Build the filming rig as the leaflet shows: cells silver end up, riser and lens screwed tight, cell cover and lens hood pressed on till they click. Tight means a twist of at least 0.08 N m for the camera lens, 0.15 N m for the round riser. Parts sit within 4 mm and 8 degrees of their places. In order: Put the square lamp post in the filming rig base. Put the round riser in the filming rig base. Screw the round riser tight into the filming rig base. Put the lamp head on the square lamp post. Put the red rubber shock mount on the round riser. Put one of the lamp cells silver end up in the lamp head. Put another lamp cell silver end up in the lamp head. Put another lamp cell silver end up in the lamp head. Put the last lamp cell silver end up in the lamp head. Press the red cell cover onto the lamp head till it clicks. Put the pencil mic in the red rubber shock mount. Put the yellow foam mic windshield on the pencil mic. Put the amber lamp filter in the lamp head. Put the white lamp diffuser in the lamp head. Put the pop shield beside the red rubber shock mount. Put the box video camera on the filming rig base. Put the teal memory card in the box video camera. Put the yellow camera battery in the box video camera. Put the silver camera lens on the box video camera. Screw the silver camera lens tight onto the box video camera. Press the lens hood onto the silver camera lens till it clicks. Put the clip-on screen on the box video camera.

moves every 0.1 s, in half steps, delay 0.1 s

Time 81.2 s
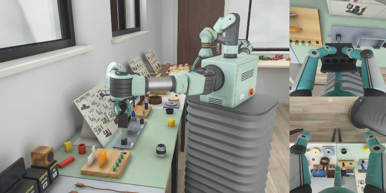C518 R605591675500600500430500428142t500418647i571541647m429541647e672556674 L464625556506600499466503594030t500521643i515497642m470485647e474566487

hold
Li487500495m523515489
hold
Li487498494m522516489
hold
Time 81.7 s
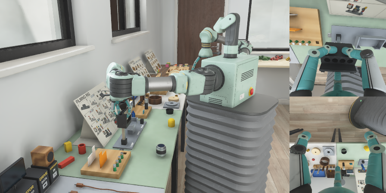C518 R605591675500600500430500428142t500418647i571541647m429541647e672556674 L465625556506600499466503594030t500521643i515499642m472484647e474566487

Li487498495
Li487497495
Lm522516489
hold
hold
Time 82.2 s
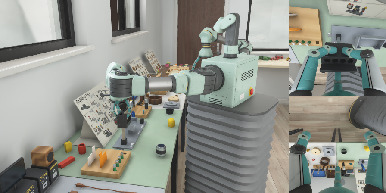C518 R605591675500600500430500428142t500418647i571541647m429541647e672556674 L465625556506600499466503594030t500521643i515498642m471484647e474566487

hold
L502498500
hold
hold
L502496500i487496496m522517489
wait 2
L504498498
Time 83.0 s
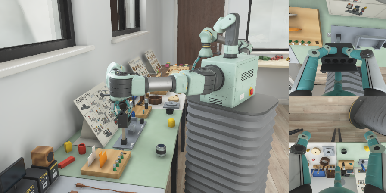C518 R605591675500600500430500428142t500418647i571541647m429541647e672556674 L465625557506600499466503594030t500521643i514498642m470485647e474566487

L506500497500500498500
L506502497
L506502497502500496500
hold
L504500498
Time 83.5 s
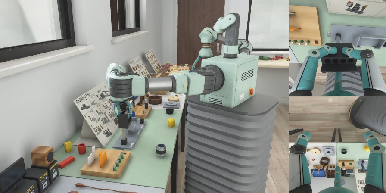C518 R605591675500600500430500428142t500418647i571541647m429541647e672556674 L465626556508600500466503594030t500521643i514498642m470485647e474567487

L502502498
L502502498
L502504498
L502504498
L502504500
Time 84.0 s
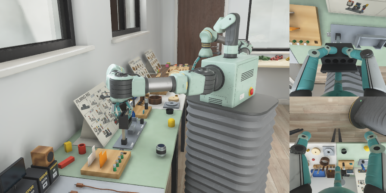C518 R605591675500600500430500428142t500418647i571541647m429541647e672556674 L466628556508600500466503594030t500521643i514498642m470485647e474568487

L502502500
Li487495496
L502498498
L502498498
Li489501495m526512489
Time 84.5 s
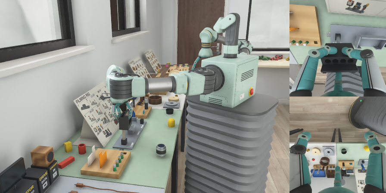C518 R605591675500600500430500428142t500418647i571541647m429541647e672556674 L465628556508600500466503594030t500521643i514497642m469486647e474568487

hold
hold
Li488499495m524514489
hold
L502502500498504500500i487498495m522516490
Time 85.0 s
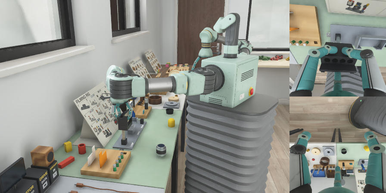C518 R605591675500600500430500428142t500418647i571541647m429541647e672556674 L465628556508600500466503594030t500521643i515499642m472484647e474568487

L502508500498508500500
L502512500498510498500i487497495
L500512500500508498500
L502510500500506500500
L502508500t500495498i491498497m517512493
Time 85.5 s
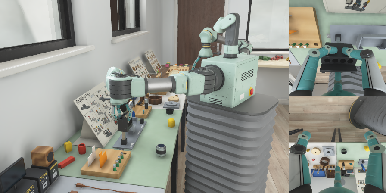C518 R605591675500600500430500428142t500418647i571541647m429541647e672556674 L465631557508600498472504596030t500521643i515499642m471484647e473569488

Lt500498499i497499499m506504498
Lt500501500i501500500m499500500
Lt500502500i502499500m499499500
Lt500503500i503498500m498499500
Lt500504500i504497500m497498499
Lt500511502i513488503m494496499
